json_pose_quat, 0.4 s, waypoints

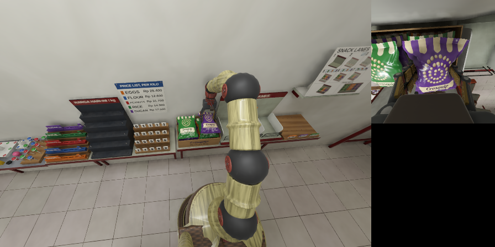R 648 -49 1023, -19 0 -98, -2 -100 0, 82. Base. Head -6 53. Camera 56 183 1789, 60 -6 -80, -10 -100 0
{"arm": {"position": [0.648, -0.049, 1.023], "rotation": [0.000, -0.996, 0.009, 0.094], "gripper": 0.082}, "base": [0.000, 0.000, 0.000], "head": [-0.099, 0.921]}

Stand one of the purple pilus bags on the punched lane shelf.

{"arm": {"position": [0.637, -0.086, 1.096], "rotation": [0.003, -0.999, 0.008, 0.050], "gripper": 0.081}}
